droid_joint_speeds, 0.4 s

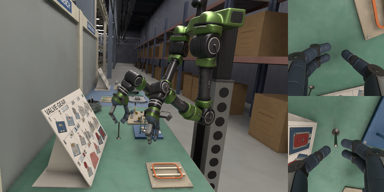R joints -48 29 88 -18 -81 -154, 503 205 106, 0 0 -100, -94 -34 0, 20, tips 0 -19 145, 12 18 146, -12 18 146. L joints 22 -13 136 -23 -90 -149, 358 382 79, 0 0 -100, 50 87 0, 20, tips 0 19 145, 12 -18 146, -12 -18 147. Torso joints 598. Base. Camera 517 1180 437, -14 -97 -19, -99 13 6

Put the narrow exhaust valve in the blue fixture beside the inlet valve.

[0.00, -0.03, -0.06, 0.00, 0.08, 0.03, 0.84, 0.000, 0.000, 0.000, 0.000, 0.000, 0.000, 0.000, 0.000, 0.000, 0.00, 0.00, 0.00, 0.00, 0.00, 0.00, 0.84, 0.000, 0.000, 0.000, 0.000, 0.000, 0.000, 0.000, 0.000, 0.000, 0.000, 0.000, 0.000, 0.000]
